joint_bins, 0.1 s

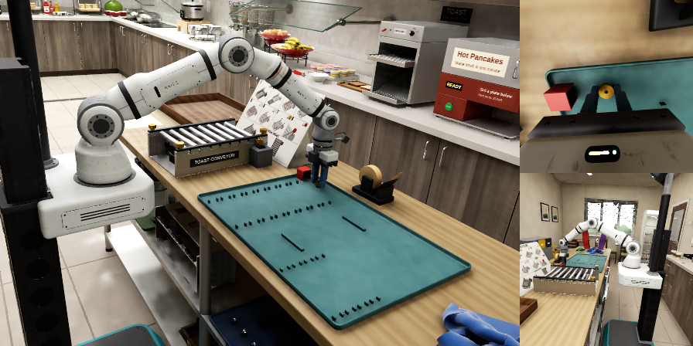R joints 14 59 69 0 51 -13, 717 -162 24, 0 0 -100, -2 -100 0, 29. Torso joints 582. Base. Camera -242 -1178 635, 53 75 -39, 83 -55 6

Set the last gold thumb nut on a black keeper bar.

128 128 128 128 128 128 0 128 128 128 128
